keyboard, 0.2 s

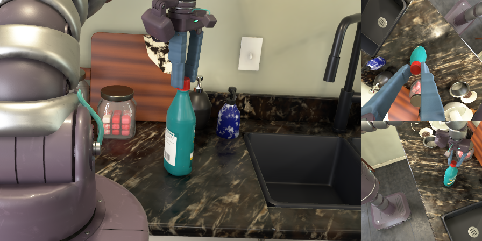R 19 394 1140, 1 100 0, -61 0 -80, 34. Camera 654, 3 40 92, 100 -6 0

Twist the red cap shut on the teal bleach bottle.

> a4 w4 e16 x34
